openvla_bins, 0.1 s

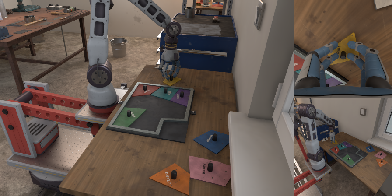R 120 -123 1256, -1 86 51, 83 -28 48, 23, tips 18 -19 146, 18 19 145, -18 19 145, -18 -21 145. Base. Camera 1352, 0 -86 -50

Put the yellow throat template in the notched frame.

128 128 128 128 128 128 58 128 128 128 128 128 128 128 124 128 128 131 129 128 128 128
